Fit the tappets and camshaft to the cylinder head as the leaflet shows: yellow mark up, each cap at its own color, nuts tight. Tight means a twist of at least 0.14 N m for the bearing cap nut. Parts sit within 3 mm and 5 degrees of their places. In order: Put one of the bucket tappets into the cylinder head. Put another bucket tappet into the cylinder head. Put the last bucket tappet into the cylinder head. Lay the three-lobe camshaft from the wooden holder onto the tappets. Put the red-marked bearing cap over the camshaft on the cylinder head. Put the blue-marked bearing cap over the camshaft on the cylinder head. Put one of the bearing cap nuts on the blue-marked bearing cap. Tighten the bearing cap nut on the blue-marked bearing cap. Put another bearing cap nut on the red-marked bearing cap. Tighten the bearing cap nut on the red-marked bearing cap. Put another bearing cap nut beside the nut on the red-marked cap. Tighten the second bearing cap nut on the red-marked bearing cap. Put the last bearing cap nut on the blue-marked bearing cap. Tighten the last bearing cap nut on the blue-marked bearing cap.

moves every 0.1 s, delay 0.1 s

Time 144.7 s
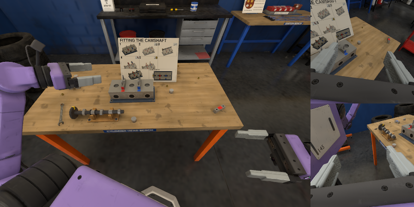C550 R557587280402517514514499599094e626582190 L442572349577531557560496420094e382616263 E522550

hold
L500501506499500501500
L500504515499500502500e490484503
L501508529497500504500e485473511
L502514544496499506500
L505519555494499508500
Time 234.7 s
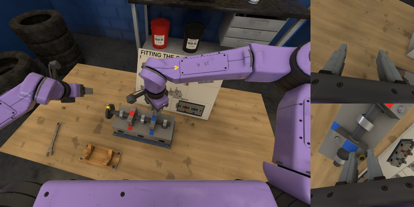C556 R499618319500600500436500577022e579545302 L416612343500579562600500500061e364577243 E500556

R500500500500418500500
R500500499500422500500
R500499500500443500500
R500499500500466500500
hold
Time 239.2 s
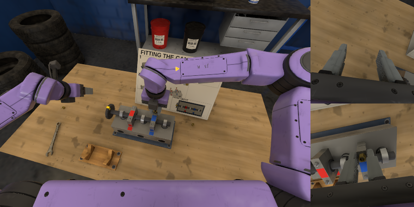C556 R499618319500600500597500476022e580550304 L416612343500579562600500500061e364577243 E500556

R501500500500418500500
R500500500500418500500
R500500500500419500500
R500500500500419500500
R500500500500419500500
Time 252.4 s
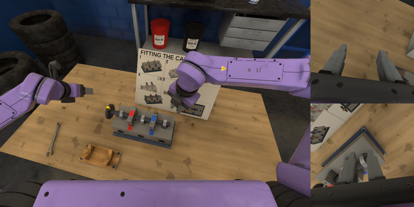C556 R523610318493599508574511433022e604551291 L416612343500579562600500500061e364577243 E500556

R574509508509474501505
R574512511509474500500
R573515513510474500503
R572517516510475500500
R571520519510475500500
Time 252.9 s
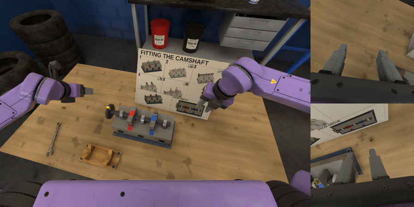C556 R551614321486598517591519463030e626561266 L416612343500579562600500500061e364577243 E500556

R570522523511476499500
R569524526511476498505
R566526530512476498500
R563528534512476497503
R558530540513476497500
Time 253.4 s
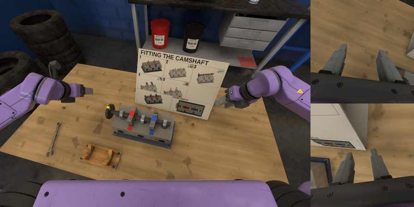C556 R577622331480595525598522498038e632573247 L416612343500579562600500500061e364577243 E500556

R553531546513476497500
R544532552513476497500
R535533558514477496500
R522532564514477496500
R510531568515478495500e486493555
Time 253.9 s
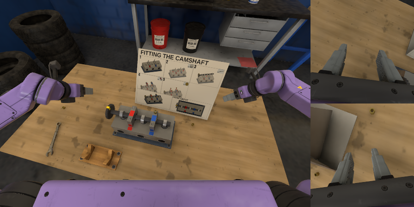C556 R595634349473591533593516532038e631573250 L416612343500579562600500500061e364577243 E500556

R496527568515479495500e481498559
R486524564514480495500e478502555
R483520552512484496500
R485516537509489497500
R490510522506494498500
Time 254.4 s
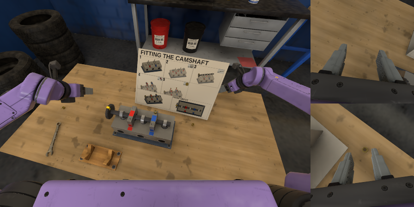C556 R593644373469586540582503557038e625571271 L416612343500579562600500500061e364577243 E500556

hold
R498502504502499500500
hold
hold
hold
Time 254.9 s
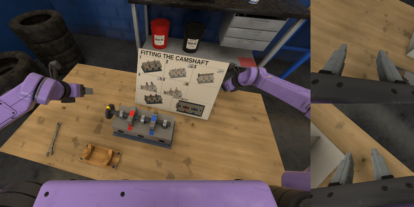C556 R591646377468585542580500561038e622572275 L416612343500579562600500500061e364577243 E500556

R499507500500499500492
R499513500500498500500
R500517500
R500517500
R500512500
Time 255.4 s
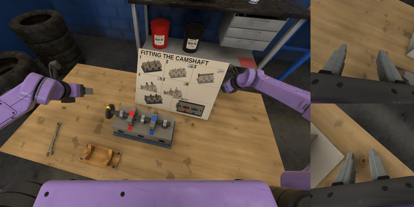C556 R591650377467585542579500562030e622573276 L416612343500579562600500500061e364577243 E500556

hold
R500502500
R500501500500500500494
hold
hold
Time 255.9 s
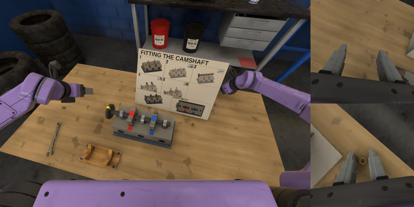C556 R591652377467585542578500562024e621575277 L416612343500579562600500500061e364577243 E500556

hold
R500500500500500500476
hold
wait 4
R501491496500499500500
R502483489500498500500
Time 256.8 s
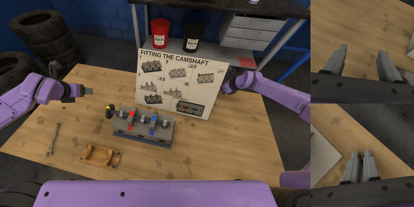C556 R591652377467585542578500562012e621575277 L416612343500579562600500500061e364577243 E500556

R506475474499496499500
R509470459499494499500
R508467446499493499500
R504465438499492500500
R496464436499491500500
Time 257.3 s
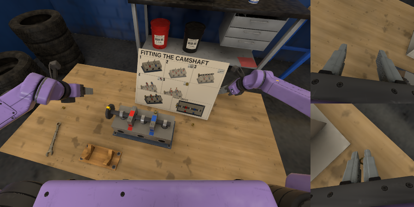C556 R594643367466585540575499566012e627572266 L416613343500579562600500500061e364577243 E500556

R487463437499491500500
R476463440498490500500
R466464444498491500500
R455467451498491500500
R447470457499491500500
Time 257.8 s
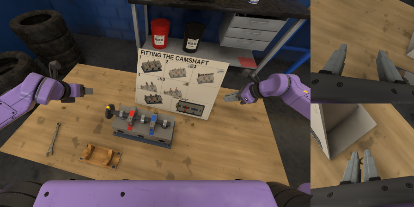C556 R590631346462585536568499573012e632575244 L416612343500579562600500500061e364577243 E500556

R440473464499490500500
R435476470499490500500
R431478476499490500500
R429481481499491500500
R427484485500491500500
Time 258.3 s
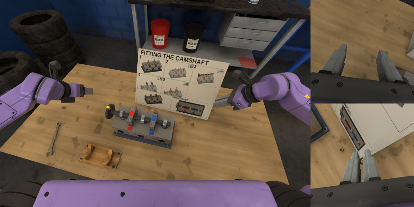C556 R569619331459586530559500581012e632575242 L416612343500579562600500500061e364577243 E500556

R427486489500491500500
R426488491500491501500
R425489493500491501500e480475559
R424491496500491501500e474475562
R424492497500491501500
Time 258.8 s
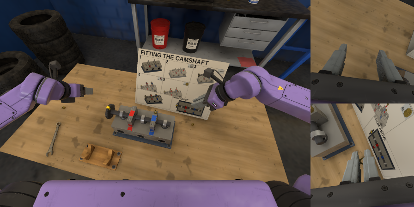C556 R541614326456586525549500587012e628565260 L416612343500579562600500500061e364577243 E500556

R423493499500491502500
R423494500501491502500
R423496500501491502500
R424497501501491502500
R424498501501491502500
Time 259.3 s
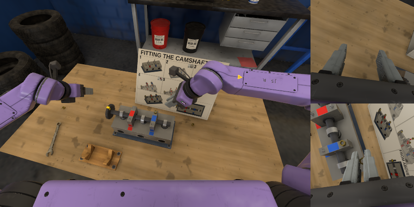C556 R509611325453586519537500593012e613557285 L416613343500579562600500500061e364577243 E500556

R424499501500491502500
R426501500501491502500
R432503498501492502500
R448508497501494502500
R466512497
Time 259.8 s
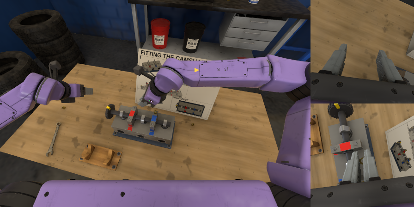C556 R481611325450586513526500597012e590553301 L416613343500579561600500500061e364577243 E500556

R483511499
hold
R498503501
hold
hold
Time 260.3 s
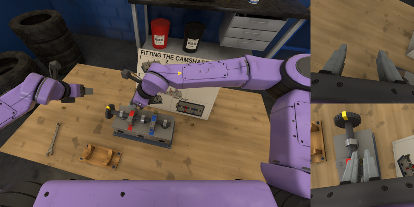C556 R472614325448585512523500597012e582555305 L416613343500579562600500500061e364577243 E500556

hold
hold
R500502499
R500504499
R500505499
